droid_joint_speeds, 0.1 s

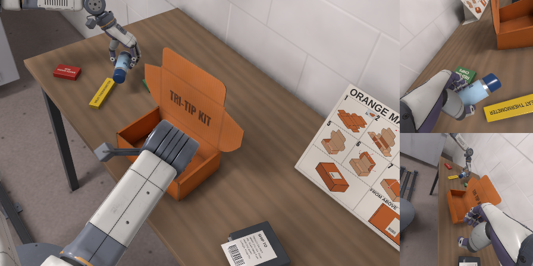R joints 64 97 -57 125 117 -62 -36, 379 -327 1130, 0 0 -100, 50 87 0, 37, tips 15 21 124, 21 73 125, 4 73 125, -13 74 122, -28 76 109. L joints 53 52 -63 75 94 -53 -27, 600 302 901, -14 -10 -98, -77 64 5, 38, tips 15 -18 124, 21 -72 125, 4 -71 125, -12 -70 121, -27 -70 109. Torso joints 781. Base. Camera 124 -769 1798, 42 54 -73, 83 -56 7

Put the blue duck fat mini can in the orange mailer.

[0.00, -0.01, 0.00, 0.00, 0.00, 0.00, 0.00, 0.61, 0.000, 0.000, 0.000, 0.000, 0.000, 0.000, 0.000, 0.000, 0.000, 0.000, 0.000, 0.000, 0.000, 0.000, 0.000, -0.06, 0.20, -0.07, 0.62, -0.30, 0.25, 0.69, 0.76, 0.000, 0.000, 0.000, 0.000, 0.000, 0.000, 0.000, 0.000, 0.000, 0.000, 0.000, 0.000, 0.000, 0.000, 0.000, 0.001, 0.000, 0.000, 0.00]
